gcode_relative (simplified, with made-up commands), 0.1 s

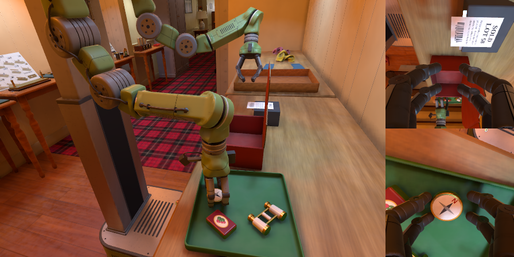R 468 -269 20, 0 0 -100, -35 94 0, 52, tips 18 -34 147, 18 34 147, -18 34 147, -18 -34 147. L 510 245 205, 0 -44 -90, 100 0 0, 25, tips 18 21 146, 18 -20 146, -18 -20 146, -18 20 146. Base. Camera 570 -697 466, -30 83 -47, 95 30 -8

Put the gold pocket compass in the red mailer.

T1 G91 G1 X-0.3 Y0.2 Z-0.6 A0.0 B0.0 C0.0 S52.1
T2 G91 G1 X0.0 Y0.0 Z0.0 A0.0 B0.0 C0.0 S25.7
